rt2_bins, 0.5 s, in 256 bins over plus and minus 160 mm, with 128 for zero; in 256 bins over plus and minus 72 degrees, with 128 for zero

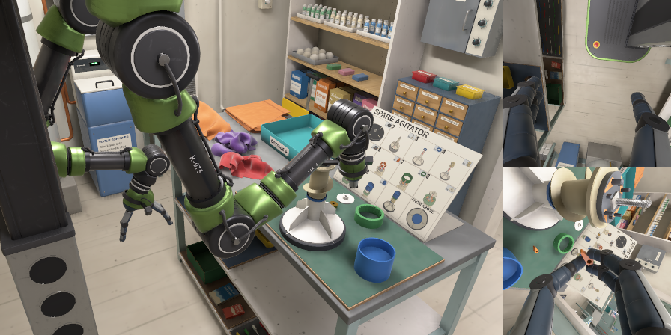R 613 -146 1120, 59 52 -62, 26 61 75, 0, tips 0 -10 145, 12 9 147, -12 5 146. L 152 220 844, 10 0 -99, -99 0 -10, 126, tips 0 75 145, 12 -74 147, -12 -74 147. Base. Camera -85 -790 1645, 45 74 -50, 86 -50 3

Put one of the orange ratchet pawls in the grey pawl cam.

0 111 154 149 87 140 198 255 128 128 128 128 128 128 128 128 128 128 128 128 128 128 128 0 128 128 128 128 128 128 128 128 128 128 128 128
